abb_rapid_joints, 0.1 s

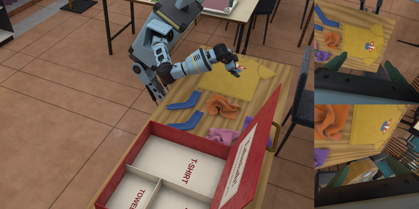R joints 107 60 -50 91 108 -82 7, 573 -304 1087, 32 63 -71, -51 75 43, 110. L joints 170 8 -94 61 -45 115 -118, 430 43 1305, 0 0 -100, 0 100 0, 110. Torso joints 377. Base. Camera 783 -1744 2056, -32 67 -67, 90 44 0
T_ROB_R: MoveAbsJ [106.9,60.4,-49.8,91.2,108.5,-81.7,6.7], vmax, fine, tool0;
T_ROB_R: g_MoveTo 110.0;
T_ROB_L: MoveAbsJ [169.8,8.3,-94.2,61.4,-45.1,114.9,-118.4], vmax, fine, tool0;
T_ROB_L: g_MoveTo 110.0;
Set_torso [377.0];
Set_base [0.0,0.0,0.0];

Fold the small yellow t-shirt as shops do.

T_ROB_R: MoveAbsJ [114.0,54.5,-60.3,88.0,107.0,-84.6,-3.6], vmax, fine, tool0;
T_ROB_L: MoveAbsJ [170.2,8.1,-94.1,60.8,-45.1,115.3,-118.5], vmax, fine, tool0;
Set_torso [374.3];
Set_base [-0.1,-0.2,0.0];
